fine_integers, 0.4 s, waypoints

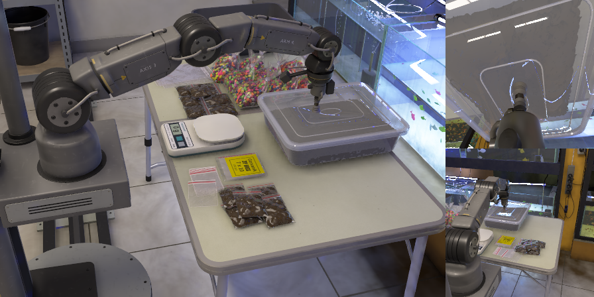R 720 76 84, 1 0 -100, 0 100 0, 40. Base. Camera 118 -1134 850, 22 80 -56, 96 -26 1
72044,7603,8391,16,31331,-62,4000,0,0,0

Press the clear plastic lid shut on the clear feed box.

68666,7283,16033,16,31372,-74,4000,1,24,0
